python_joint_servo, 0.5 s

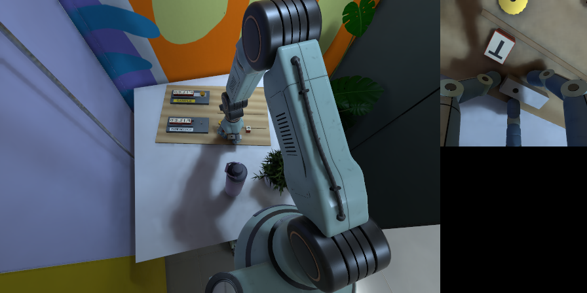R joints -7 51 107 -3 18 112, 455 54 773, 0 -1 -100, -22 -98 1, 38, tips 0 -27 146, 24 13 147, -23 14 147. Torso joints 313. Base. Head -12 63. Camera 31 197 1545, 44 -9 -89, -21 -98 0
arm.servo_j([-0.115, 0.883, 1.871, -0.048, 0.306, 1.954])
arm.gripper.move(0.038)
arm.move_thumb(0.000, -0.027, 0.146)
arm.move_index(0.024, 0.013, 0.147)
arm.move_middle(-0.023, 0.014, 0.147)
torso.move(0.313)
base.move(0.000, 0.000, 0.000)
head.move(-0.211, 1.102)

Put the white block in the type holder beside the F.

arm.servo_j([-0.115, 0.886, 1.869, -0.047, 0.307, 1.952])
arm.gripper.move(0.010)
arm.move_thumb(0.000, -0.017, 0.146)
arm.move_index(0.015, 0.009, 0.146)
arm.move_middle(-0.014, 0.008, 0.147)
